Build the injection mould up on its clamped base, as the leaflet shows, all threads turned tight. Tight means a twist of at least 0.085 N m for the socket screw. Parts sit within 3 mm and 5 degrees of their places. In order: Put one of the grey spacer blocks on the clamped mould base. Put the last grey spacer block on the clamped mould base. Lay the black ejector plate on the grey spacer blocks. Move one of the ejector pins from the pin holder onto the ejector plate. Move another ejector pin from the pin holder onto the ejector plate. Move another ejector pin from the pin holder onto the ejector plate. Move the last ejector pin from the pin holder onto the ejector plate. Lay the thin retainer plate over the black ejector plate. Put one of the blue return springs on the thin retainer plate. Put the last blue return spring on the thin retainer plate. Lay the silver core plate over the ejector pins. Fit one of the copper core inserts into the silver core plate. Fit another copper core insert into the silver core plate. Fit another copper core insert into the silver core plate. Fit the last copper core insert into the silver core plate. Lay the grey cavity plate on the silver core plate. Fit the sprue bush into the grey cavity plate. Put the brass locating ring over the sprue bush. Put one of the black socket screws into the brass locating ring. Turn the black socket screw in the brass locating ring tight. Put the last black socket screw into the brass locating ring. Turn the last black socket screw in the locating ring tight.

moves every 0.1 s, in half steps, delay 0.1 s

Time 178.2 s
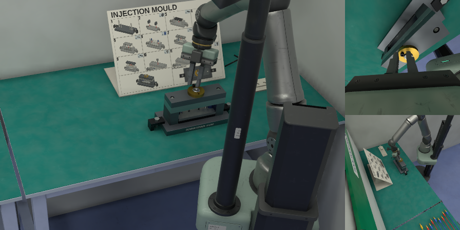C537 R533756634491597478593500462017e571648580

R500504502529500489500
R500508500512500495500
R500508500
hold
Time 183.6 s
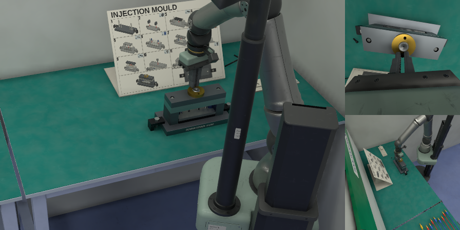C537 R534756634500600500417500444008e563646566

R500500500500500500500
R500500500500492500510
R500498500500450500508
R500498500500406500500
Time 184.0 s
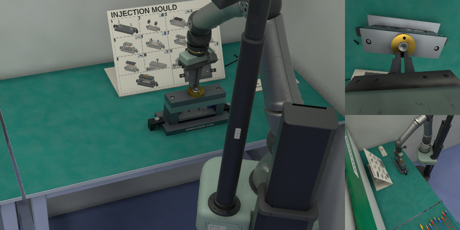C537 R534756634500600500418500443016e563646566

R500498500500386500500
R500498500500382500500
R500498500500380500500
R500500500500382500500
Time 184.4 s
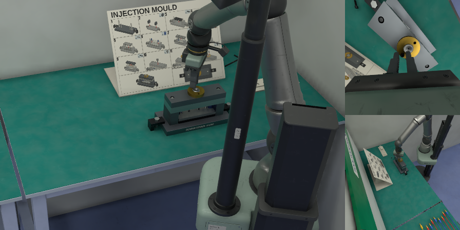C537 R534756634500600500482500402016e566645568

R500500500500382500500
R500500500500382500500
R500500500500382498500
R498500500500382498500
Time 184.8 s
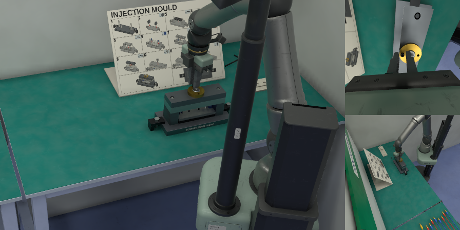C537 R534756634500600501566501425016e570645569

R498500500500380500500
R500500500498382500500
R502500500500382500500
R500500500500382500500
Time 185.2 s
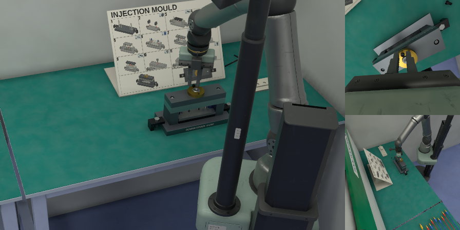C537 R533756634500600500600500505016e573645572

R500500500500382500500
R500500500500382500500e507500505
R500500500500382500500
R500500500500380500500
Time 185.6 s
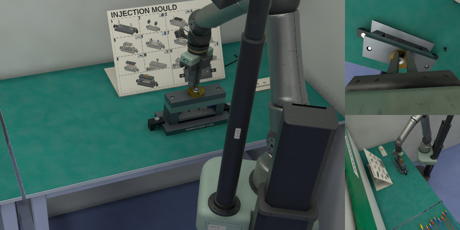C537 R534756634500600500559500581016e575645573

R500502500500382500500
R500500500500382500500
R500500500502382500500
R500500500502382500500
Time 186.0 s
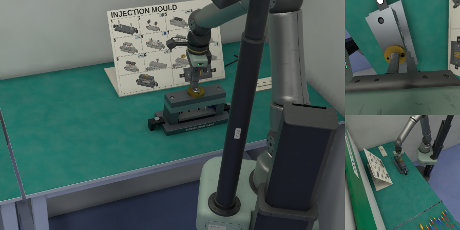C537 R534756634500600499473500596016e578645575

R500502500500382500500
R500502500500380500500
R500500500500380500500
R500500500500382500500
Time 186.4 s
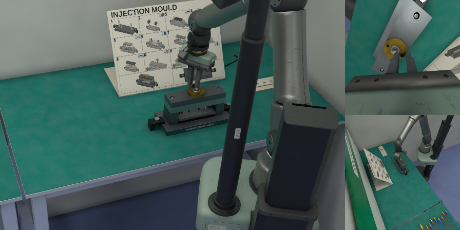C537 R533756634500600500408500539016e582646578

R500502500500382500500
R500500500500398500484
R500500500500480500500
R500500500500568500500
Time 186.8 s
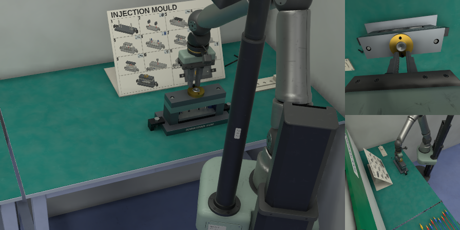C537 R534756634500600500410500456008e585646580

R500500500500610500500
R500500500500618500500
R500500500500616500500
R500500500500616500500
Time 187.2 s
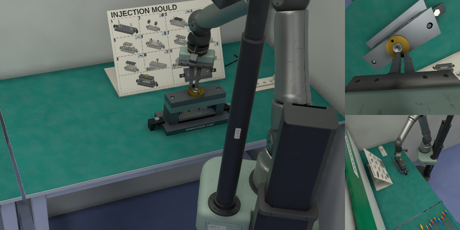C537 R534756634500600500402500522008e583646578

R500500500500616500500e479498484
R500500500500616500500
R500500500500616500500
R500500500500614500500
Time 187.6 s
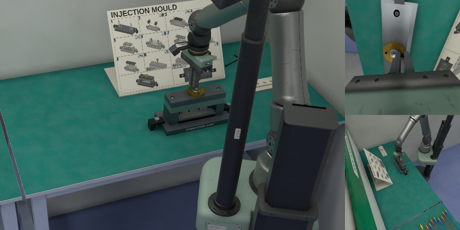C537 R534756634500600500455500589008e578645575

R500500500500616500500
R500500500500616500500
R500500500500616500500
R500500500500616500500
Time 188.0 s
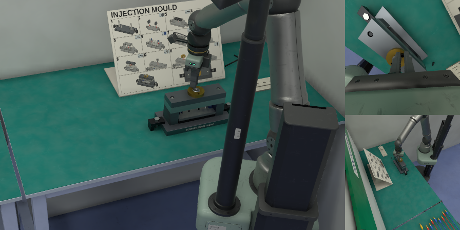C537 R534756634500600500539500592008e576645573

R500500500500616500500
R500500500500616500500
R500500500500616500500
R500500500500616502500
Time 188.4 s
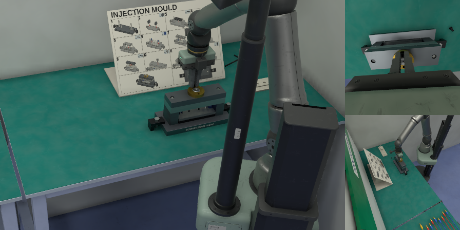C537 R534756634500600500596500528008e573645572

R500500500500616502500
R500500500500614500500
R500500500500616500500
R500500500500616500500
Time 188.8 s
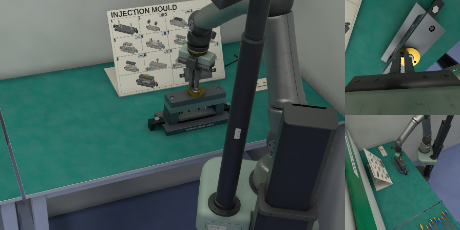C537 R534756634500600500583500445008e570645570

R500500500500616500500
R500500500500616500500
R500500500500616500500e479500488
R500500500500616500500
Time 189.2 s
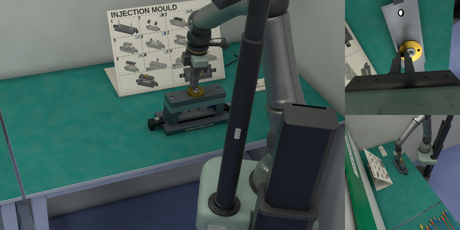C537 R534756634500600500510500401008e567645569

R500500500502616500500
R500500500502608500500
R500500500500566500500
R500500500500524500500
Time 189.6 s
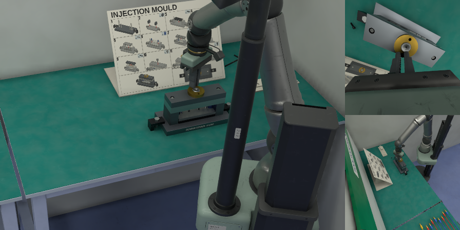C537 R534756634500600500432500427008e563646566

hold
hold
R500498500500450500510
R500498500500402500508
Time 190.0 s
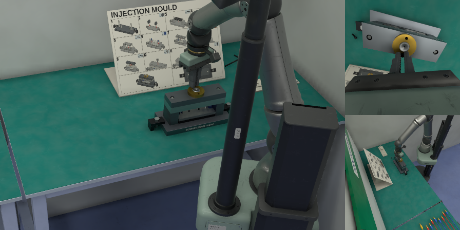C537 R534756634500600500424500435008e563646566

R500498500500386500500
R500498500500386500500
R500498500500386500500
R500498500500384500500
